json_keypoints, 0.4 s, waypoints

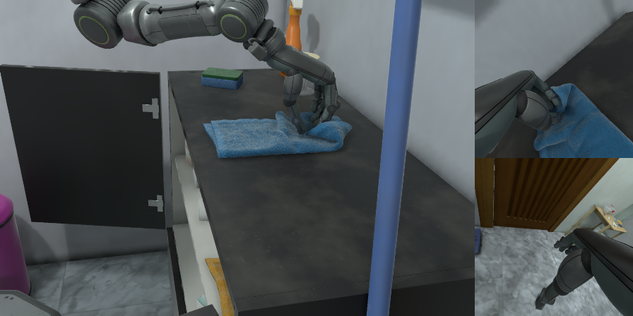R 687 -496 870, 0 0 -100, 100 0 0, 114, tips 18 -13 147, 25 124 148, 5 125 149, -15 125 145, -33 123 122. L 615 514 824, 11 7 -99, -84 -53 -13, 15, tips 18 -40 148, 25 -72 149, 5 -72 149, -15 -73 145, -33 -75 130. Camera 856 -268 1162, -40 79 -46, 88 47 4
{"right": {"points": [687.4, -495.7, 990.3, 620.0, -495.6, 870.4, 754.2, -495.6, 870.2], "thumb": [17.7, -12.6, 147.0], "index": [25.1, 124.1, 148.4], "middle": [4.7, 124.6, 149.1], "ring": [-14.9, 125.1, 144.7], "little": [-33.4, 123.0, 122.4]}, "left": {"points": [602.7, 505.5, 943.2, 600.8, 504.4, 822.0, 629.8, 522.9, 826.4], "thumb": [18.1, -39.6, 147.7], "index": [24.8, -72.2, 148.9], "middle": [5.1, -72.0, 148.9], "ring": [-15.0, -72.5, 144.8], "little": [-33.1, -75.2, 130.3]}}

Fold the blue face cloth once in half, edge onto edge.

{"right": {"points": [687.6, -495.5, 990.1, 620.4, -495.4, 870.2, 754.6, -495.4, 870.0]}, "left": {"points": [603.0, 505.7, 944.0, 600.8, 504.6, 822.8, 630.1, 523.2, 827.1], "thumb": [18.2, -38.9, 148.1], "index": [24.8, -71.2, 149.0], "middle": [4.1, -72.0, 148.9], "ring": [-15.1, -72.9, 144.8], "little": [-33.0, -75.9, 130.3]}}
